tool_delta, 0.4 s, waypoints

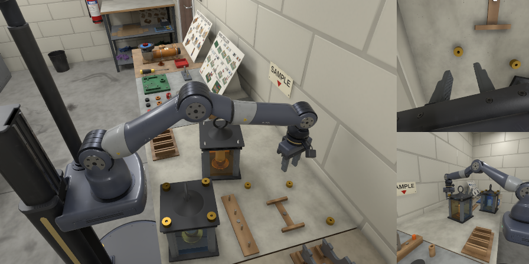R 296 699 649, -1 100 0, -87 -1 -49, 41. Base. Camera 1652, -3 63 78, 100 5 0

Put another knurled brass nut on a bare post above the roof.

R516494561500501477500 B500500500
